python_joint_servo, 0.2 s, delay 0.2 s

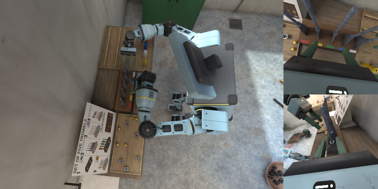R joints 84 44 -57 79 137 -66 102, 569 -148 173, -2 96 -27, 100 2 0, 32. L joints 114 18 -86 109 -119 94 89, 511 16 174, 50 0 -87, 0 -100 0, 80. Torso joints 422. Base. Camera 425 428 1282, 1 -31 -95, -99 -11 2
right.servo_j([1.464, 0.769, -1.003, 1.375, 2.396, -1.154, 1.787])
right.gripper.move(0.032)
left.servo_j([1.994, 0.307, -1.495, 1.902, -2.081, 1.642, 1.561])
left.gripper.move(0.080)
torso.move(0.422)
base.move(0.000, 0.000, 0.000)

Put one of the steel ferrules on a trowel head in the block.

right.servo_j([1.602, 0.766, -1.083, 1.304, 2.309, -1.360, 1.683])
left.servo_j([1.923, 0.580, -1.525, 2.057, -2.153, 1.549, 1.476])
left.gripper.move(0.045)
